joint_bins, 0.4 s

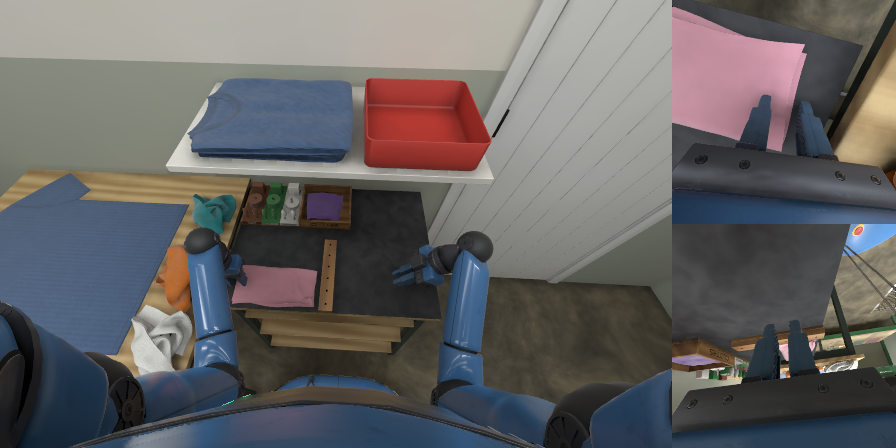R joints 12 2 110 41 -115 -85, 430 -157 90, 0 60 -80, -100 0 0, 15. L joints 20 3 104 5 -108 -17, 429 325 15, 0 -8 -100, -3 100 -8, 31. Torso joints 619. Head 3 54. Camera 103 4 794, 58 3 -81, 5 -100 0

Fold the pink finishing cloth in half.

128 128 128 128 128 128 42 128 128 127 128 130 128 73 128 128 128
